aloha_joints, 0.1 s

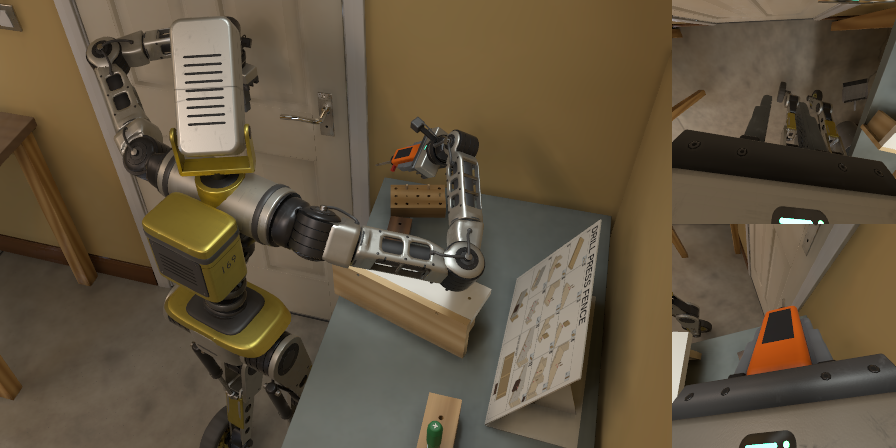R joints 52 60 -41 101 -71 71 -75, 474 -196 261, 20 74 -64, 92 8 38, 42. L joints 125 57 -108 111 -69 94 52, 390 250 318, 0 0 -100, 0 -100 0, 31. Torso joints 469. Base. Camera -708 -826 1445, 56 41 -73, 54 -84 -5
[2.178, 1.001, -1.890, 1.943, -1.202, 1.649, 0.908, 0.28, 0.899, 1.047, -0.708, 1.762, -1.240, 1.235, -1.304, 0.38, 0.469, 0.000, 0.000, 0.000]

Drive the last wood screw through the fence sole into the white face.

[2.177, 1.003, -1.890, 1.944, -1.202, 1.648, 0.907, 0.28, 1.086, 0.924, -0.799, 1.610, -1.376, 1.415, -1.255, 0.29, 0.469, 0.000, 0.000, 0.000]
